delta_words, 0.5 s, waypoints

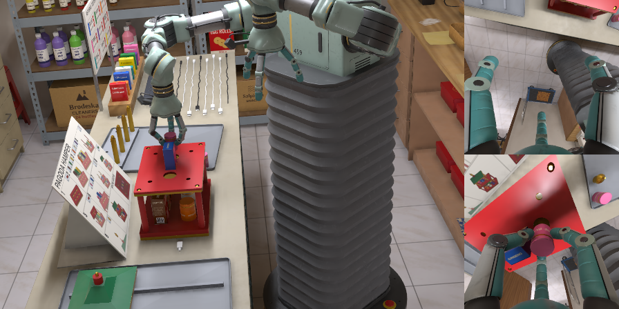R -258 901 1740, 0 100 0, 88 0 48, 31, tips 0 -22 147, 21 12 146, -20 11 146. L 39 660 1552, 0 100 0, -65 0 76, 142, tips 0 82 147, 71 -41 147, -71 -41 147. Base. Camera 1124, -4 49 87, 100 8 0

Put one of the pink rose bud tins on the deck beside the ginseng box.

R down 16 tipaway 0 close 15t500511496i487492494m513493494 L left 1 away 1 tipaway 0 B500500500
